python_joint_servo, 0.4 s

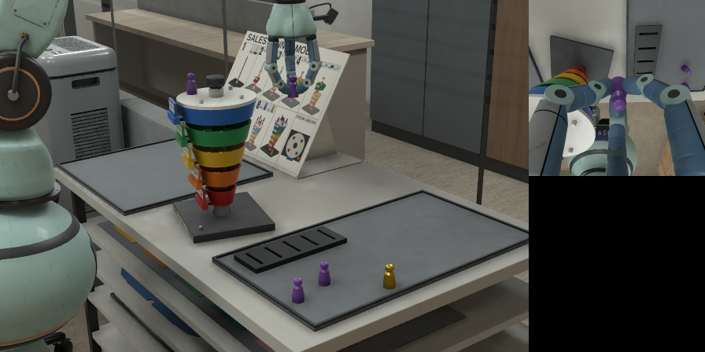R joints 8 14 99 0 59 113, 461 -68 1059, 0 -2 -100, -51 -86 2, 10, tips 0 -11 145, 12 8 146, -12 7 146. Torso joints 275. Base. Camera -327 -1188 1389, 51 79 -34, 83 -55 -3
arm.servo_j([0.138, 0.243, 1.726, -0.001, 1.033, 1.964])
arm.gripper.move(0.010)
arm.move_thumb(0.000, -0.011, 0.145)
arm.move_index(0.012, 0.008, 0.146)
arm.move_middle(-0.012, 0.007, 0.146)
torso.move(0.275)
base.move(0.000, 0.000, 0.000)

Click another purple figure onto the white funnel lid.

arm.servo_j([-0.076, 0.151, 1.761, -0.031, 1.097, 2.366])
arm.gripper.move(0.025)
arm.move_thumb(0.000, 0.015, 0.128)
arm.move_index(-0.020, -0.012, 0.118)
arm.move_middle(0.020, -0.012, 0.118)
base.move(0.000, 0.000, 0.001)
